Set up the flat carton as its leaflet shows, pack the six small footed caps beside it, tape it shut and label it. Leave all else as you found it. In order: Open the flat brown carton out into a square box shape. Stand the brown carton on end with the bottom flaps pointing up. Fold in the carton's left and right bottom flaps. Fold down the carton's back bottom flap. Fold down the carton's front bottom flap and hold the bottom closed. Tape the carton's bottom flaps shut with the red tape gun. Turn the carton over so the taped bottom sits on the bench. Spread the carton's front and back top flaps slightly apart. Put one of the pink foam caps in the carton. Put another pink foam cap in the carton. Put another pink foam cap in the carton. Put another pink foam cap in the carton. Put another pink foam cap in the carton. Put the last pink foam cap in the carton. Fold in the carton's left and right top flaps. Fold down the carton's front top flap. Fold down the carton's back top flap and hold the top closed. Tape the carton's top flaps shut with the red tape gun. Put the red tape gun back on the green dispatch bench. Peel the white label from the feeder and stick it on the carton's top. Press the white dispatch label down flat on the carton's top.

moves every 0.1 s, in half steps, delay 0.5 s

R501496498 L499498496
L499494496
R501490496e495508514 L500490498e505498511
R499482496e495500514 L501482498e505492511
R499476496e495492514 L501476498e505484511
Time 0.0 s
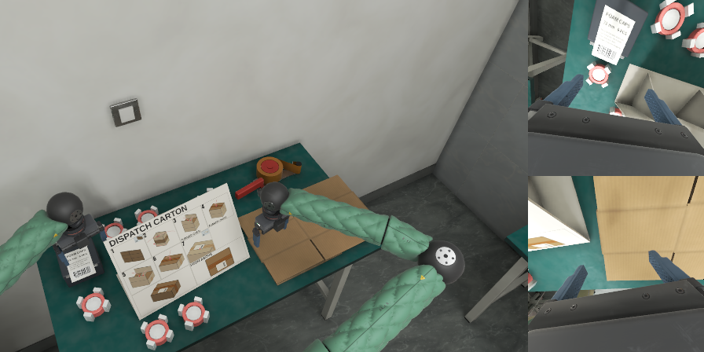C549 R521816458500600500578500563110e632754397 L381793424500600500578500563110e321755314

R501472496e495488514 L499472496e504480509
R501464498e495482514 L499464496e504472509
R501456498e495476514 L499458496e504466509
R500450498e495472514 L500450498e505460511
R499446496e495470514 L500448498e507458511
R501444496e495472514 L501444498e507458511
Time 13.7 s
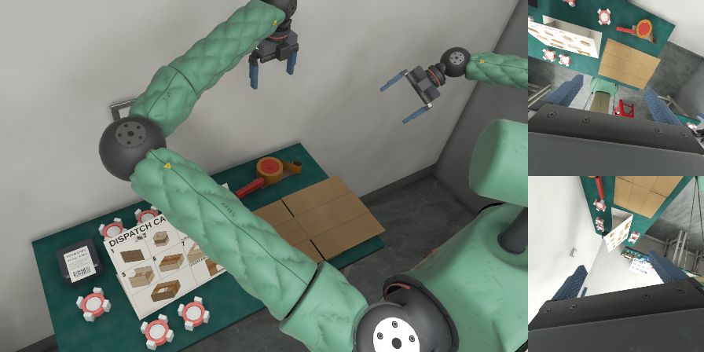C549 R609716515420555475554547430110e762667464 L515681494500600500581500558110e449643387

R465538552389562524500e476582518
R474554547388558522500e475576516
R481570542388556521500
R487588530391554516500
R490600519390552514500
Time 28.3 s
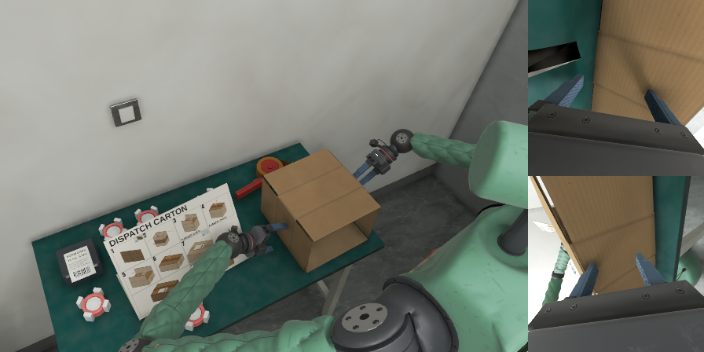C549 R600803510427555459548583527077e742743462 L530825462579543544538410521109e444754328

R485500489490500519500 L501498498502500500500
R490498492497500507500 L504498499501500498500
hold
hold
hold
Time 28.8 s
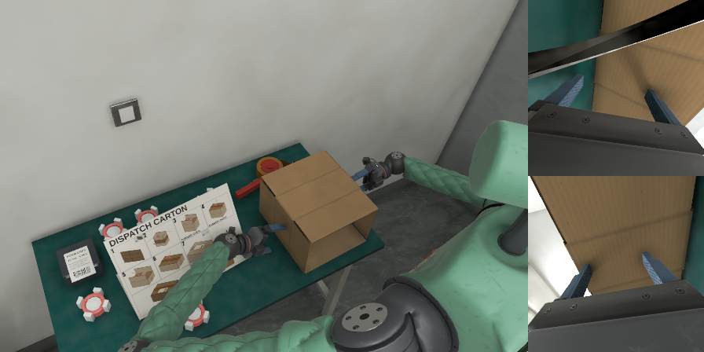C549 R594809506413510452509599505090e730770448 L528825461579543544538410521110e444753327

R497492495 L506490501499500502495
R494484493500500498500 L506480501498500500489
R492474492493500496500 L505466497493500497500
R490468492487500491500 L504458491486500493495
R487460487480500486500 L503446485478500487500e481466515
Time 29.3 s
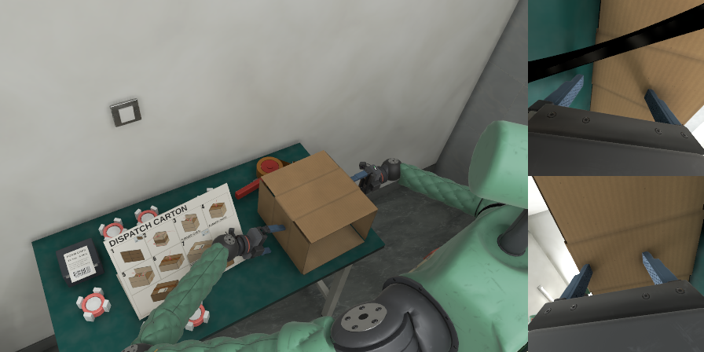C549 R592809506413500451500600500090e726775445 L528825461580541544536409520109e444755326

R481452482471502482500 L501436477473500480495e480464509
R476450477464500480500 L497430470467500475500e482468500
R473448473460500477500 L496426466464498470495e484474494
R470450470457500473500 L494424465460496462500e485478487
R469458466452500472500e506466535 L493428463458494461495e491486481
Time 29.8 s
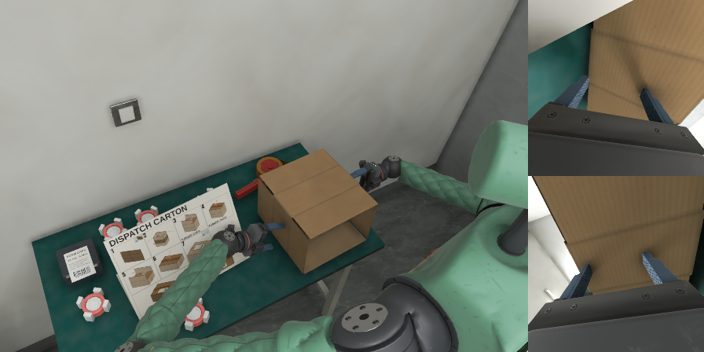C549 R591804505413500451504600493090e727773446 L528819460581541542532409527092e442751326

R469466466448500471500e499474531 L491432463455492457500e504512466
R469478464447500469500e489498513 L490444465453490458495e520538454
R469492464447500469500e485508508 L490458467451490458500e531556447
R471502464447500469500 L487466472451488460496e537560448
R476514467450498471500e483504514 L491482480454486462500e542562453
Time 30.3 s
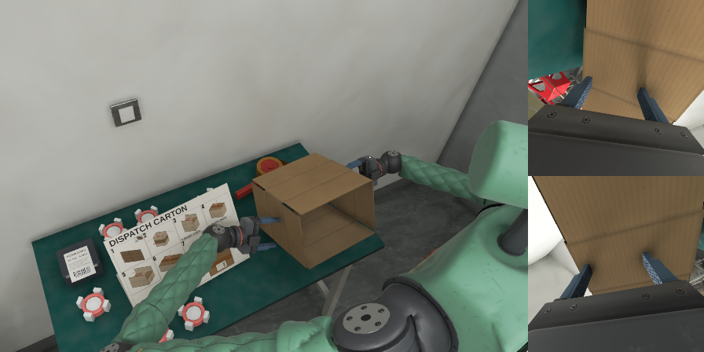C549 R585792500412500452523588458090e732765451 L526801452590529533506417555075e437743322

R479524470452498472500e475524500 L490496484454484464500e547564456
R481534474455498474500e474528496 L493508489458486469500e547562462
R485536479460500477500e477516506 L496514493461488474500e543554473
R490538484467500481500e480510509 L502518500466488477500e538544485
R493536489474498484500e477520499 L505522503471490482500e526530496
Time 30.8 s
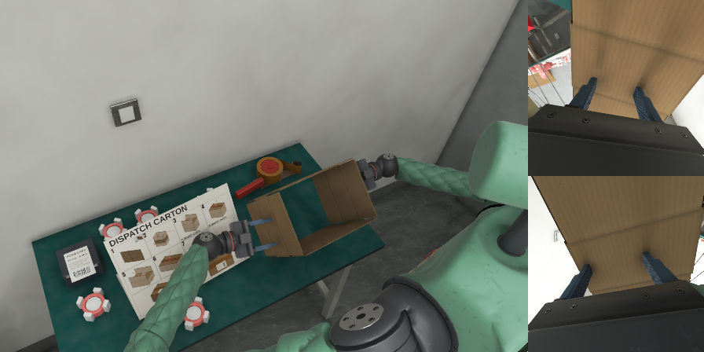C549 R579790493412500453541550423090e733761455 L522789444593509535474450583065e441751308

R494532493481498488500e475528491 L505522505480494486500e514518507
R494526493486498491500e475528490 L505520505487496491500e511514512
R497514488495494495500 L504510507493494496500e514518509
R499506480500490498500 L503504512498490499500e521524501
R501500471502484500500 L501500520500482500500e530534495
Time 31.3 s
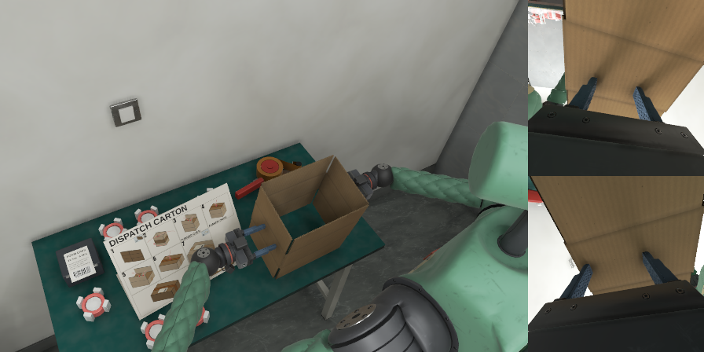C549 R576799489412500453547510412090e730764454 L520793442589500546454490588065e451764296

R501500463502476500500 L499498529502476501500e532534495
R500498459502472500500 L500496535502472500500e528530497
R499498453502472500500 L499496539502470500500
R498498455502472500500 L502498536502472500500
R495498460502476500500 L504498532500476500500
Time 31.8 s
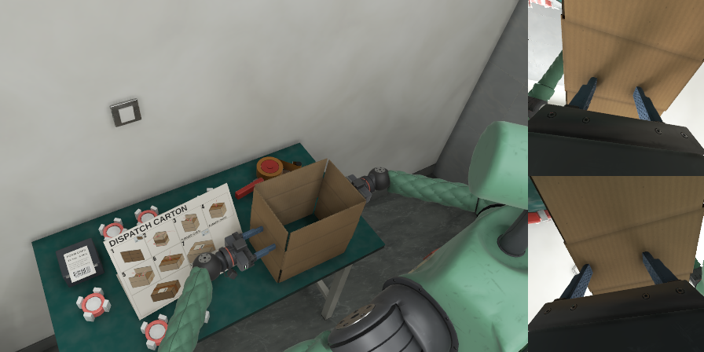C549 R576804487415500448552500415090e727768453 L519797445585500552448501585066e454767294

R495498468502484500500 L506496523500482500500
R495498479502492500500 L508496515502490500500
R496498493 L507498503502500500500
R497498503500506498500 L506496492500506498500
R497498515500516498500 L506496480500514498500
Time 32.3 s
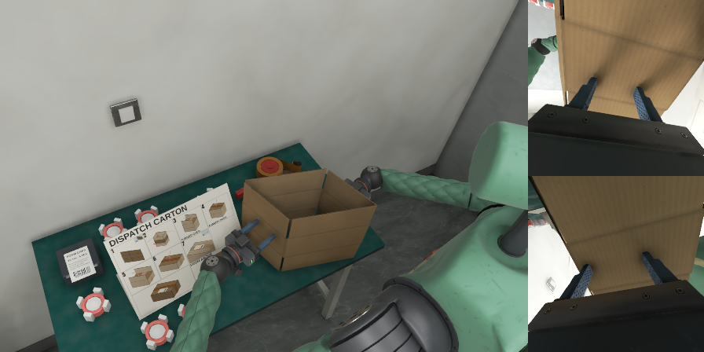C549 R578804478430500428572500430090e723767458 L517797453570500572428500570066e461773291

R498498525500522500500 L505498470500522500500
R498496535502528500500 L506498464500528500500
R497496538502530500500 L505498462500530500500
R494496534500528500500 L508496463502528500500
R492498529500526500500 L511498467502526500500
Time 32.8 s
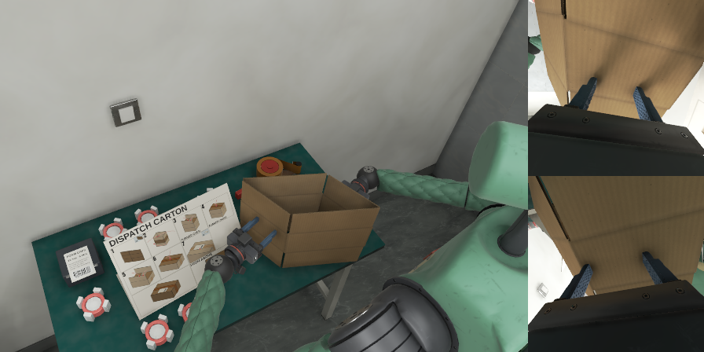C549 R577804476433500426574500433090e720768459 L517797455567500574426500567066e463775291

R493500522500522500500 L510500475500520500500
R493500514500516500500 L510500483500516500500
L508500490
R496500499
hold
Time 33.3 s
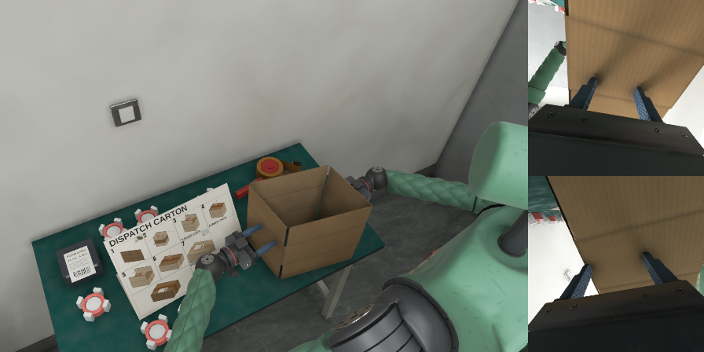C549 R576804485417500444556500417090e726768454 L519797446583500556444500583066e458771292

hold
R489500507 L514498489e497498505
R483500516 L520498479
R484500512 L519500483
R493498504 L510498491
R509498504 L494496491500502502500
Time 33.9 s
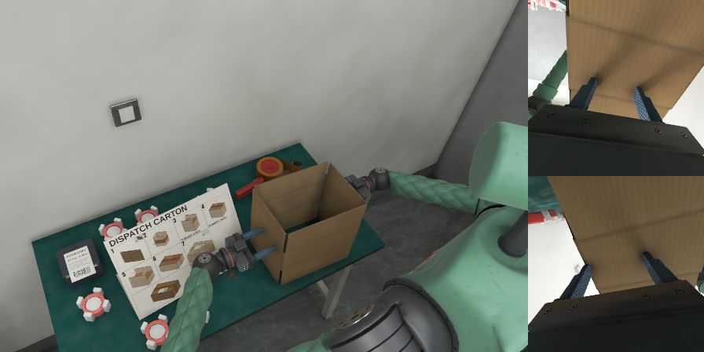C549 R576805488413500451549499413090e727768452 L519797443587500549451500587066e457770294

R531494511508500500489 L477490481503506505506
R559480517525490500500e530456522 L460468462511514522500
R582460517543478500475 L455446447517524539512
R587448512558470501500 L456432443523532552500
R585446504564466499487 L462428443526536558507
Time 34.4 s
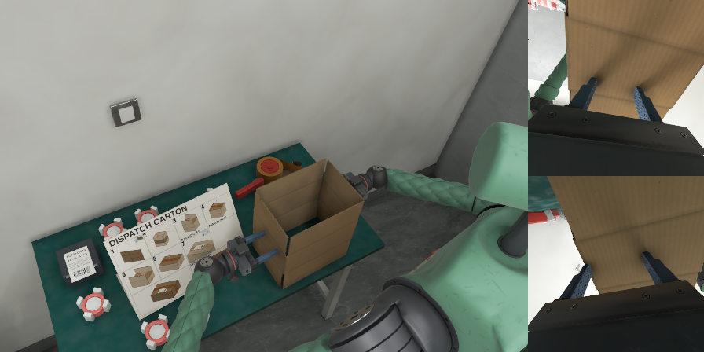C549 R574805492413500451549499413090e725769453 L521797440587500549451500587066e456768291

R576444498568466500500 L472426453529538561500
R561446490566466501486 L487434464529538561506
R544446479567464498500 L503440477529540561500
R530444470567464498487 L514446489529538561507
R512444462566464499500 L529454501529538561500
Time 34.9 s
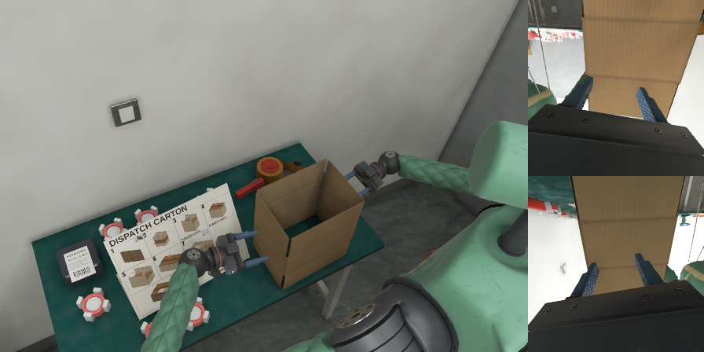C549 R590798496420515442559523423065e735756458 L512788431592517536468480592078e446754288

R497442453567464498487 L542458513529538561507e478474588
R480442443566466499500 L555464526526536559500e485488610
R468442434564466501488 L568468537526536559505
R457452430560468500500 L576476544526534556500
R454462437551474500500 L574486544524530550500
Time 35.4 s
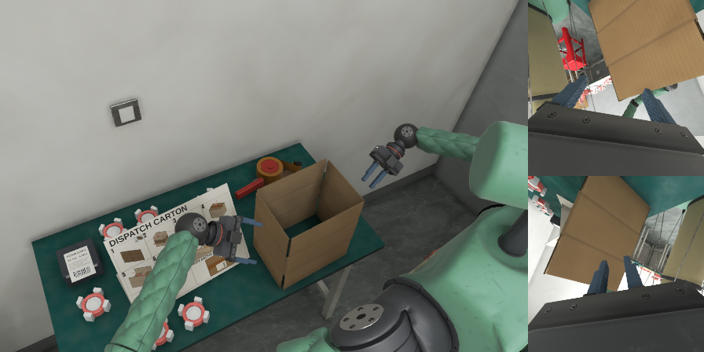C549 R604785493439553441577556471025e747731465 L510772423579560516520451585098e434736292

R462488452533482500500 L557506532516520531500
R475514473515492501500 L533520517507508513500
R486516485 L513518503
R494504491
hold
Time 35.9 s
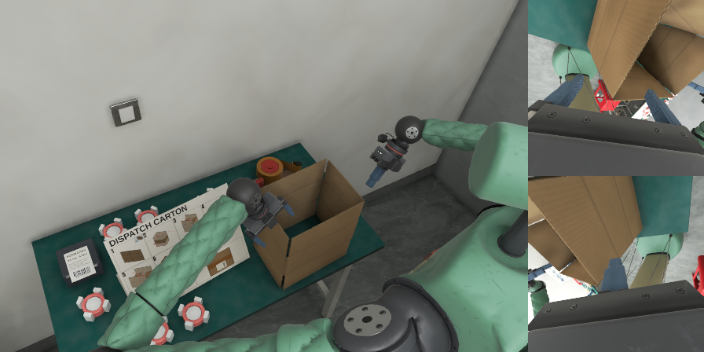C549 R599771478455582465577555530000e747721471 L525763431542590514570458558110e432733320

hold
hold
hold
hold
R500500498
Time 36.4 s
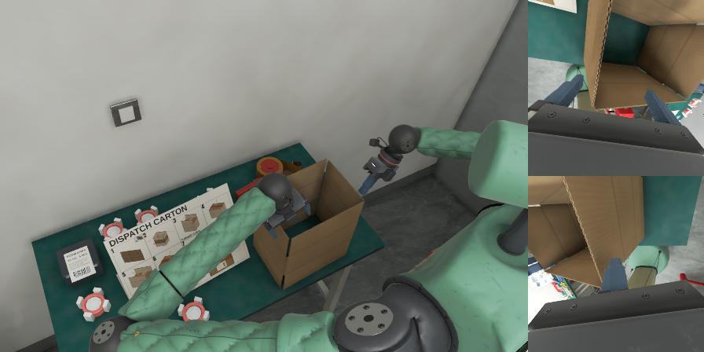C549 R593772472457587475574550545000e741729472 L534766436529594518581466548110e435736333

hold
hold
hold
R489496490 L517498504500498500500
R479494482500498500500 L533498511500496500500
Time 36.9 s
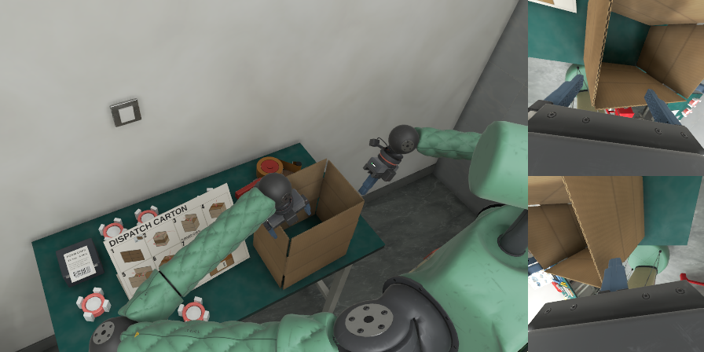C549 R593772472457587474574550545000e741729472 L534766436530594518581466548110e435736334

R477496481499498502500 L532498513
R478496485497498507500 L524498513
R475498481496500509500 L524498513
R470498478494500510500 L528500512
R465504475492500510500 L530504515
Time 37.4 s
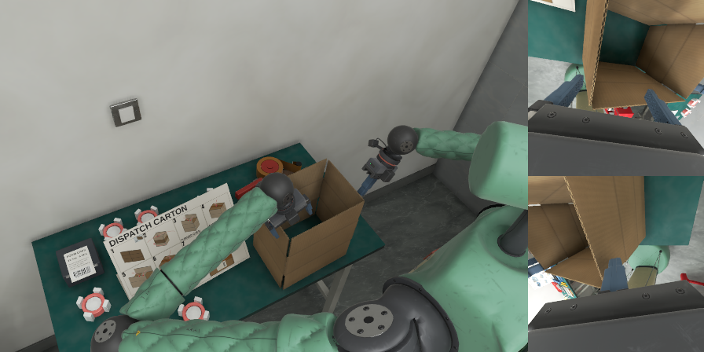C549 R591772470457587474574550545000e741730473 L536766437529594518580466549110e435737335

R463508474493500512500 L533510517
R463516474493500514500 L533516519e519514537
R463522474493500514500 L535520518
R468526477493500512500 L533524517
R470526478491500513500 L528528514
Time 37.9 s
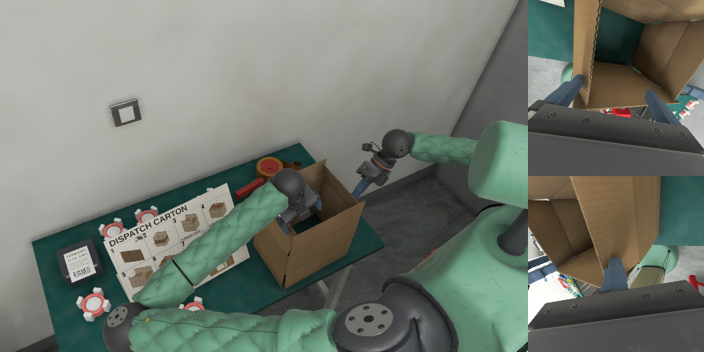C549 R584772467452583471571556543000e736737472 L543767441529594518580466550110e439740343

R475528481491500514500 L523532511
R477532483493500514500 L521536509
R482532486496500509500 L518538508
R487532487497500505500 L514536505
R489532488 L509534502
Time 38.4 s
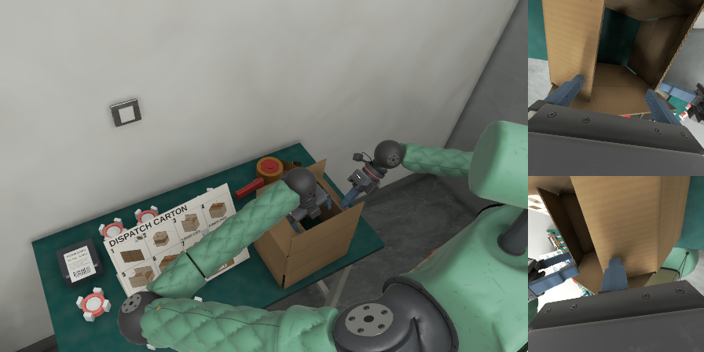C549 R576777461444575465564566539000e732746469 L551772446529594518580466550110e444744352

R491530490 L504532501
R494528493 L502528500
R499524494 L502524500
R506506501 L502520500499500504500
R518486508 L502518500494500510500
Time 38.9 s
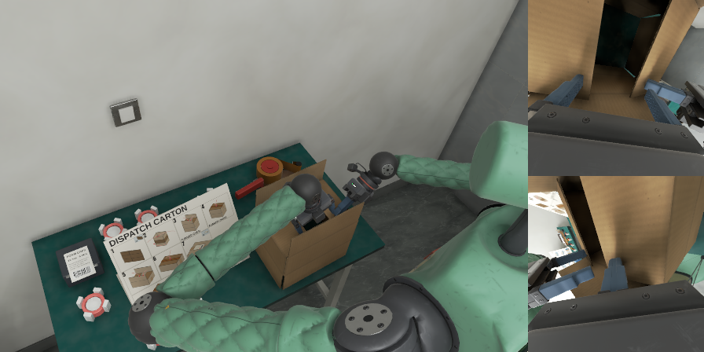C549 R572786459438568462558573536000e731753465 L556782449529594518580466550110e448750355

R530470515 L502520500487500522500
R538462520 L504524499481500533500e526480582
R541456525 L504522499479500534500
R539452526500500498510 L502518500482500529500
R509456520503500495509 L499510496490500517500
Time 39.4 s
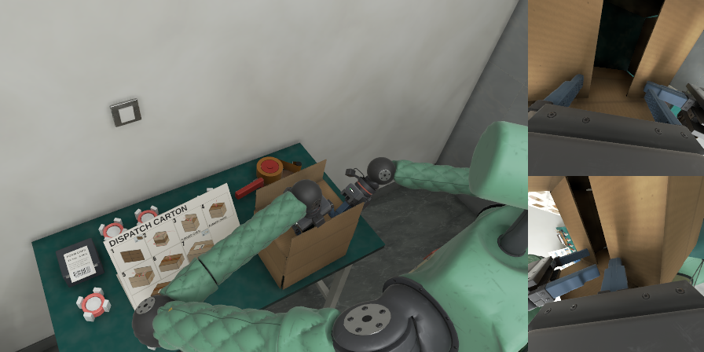C549 R571790458437568462558573536000e730756463 L556788449526595517581469550110e450753354

R473462517508500490524
R442458522510500483500
R427452530513500478500
R420448535515500476528
R420448537517500475500
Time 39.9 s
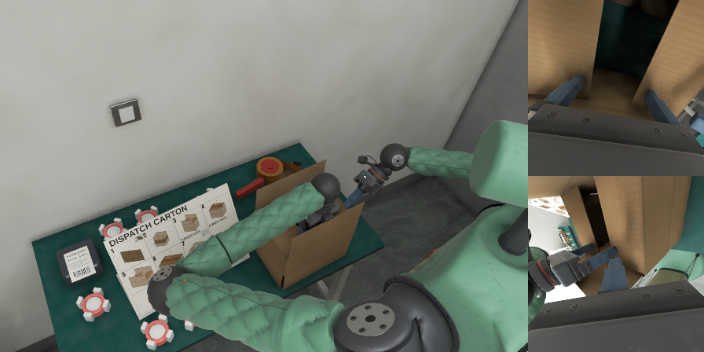C549 R581780465438569462559573536000e739743465 L557793450501600501585499553110e456749371

R417450540516500474521 L499502496
R413452541518500471500
R407456543521500468527
R408466545524500463500
R410480544525500459526
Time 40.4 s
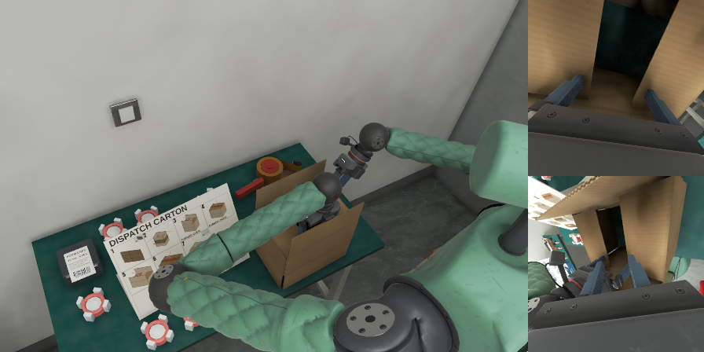C549 R565769473451582470570558543042e717750478 L557793450501600501585499553110e457749373

R430504535525500459500e361442547
R456530521524500463500e404424545
R486546510517500475500e456438533
R501548496e486476511
R507532488502500500500
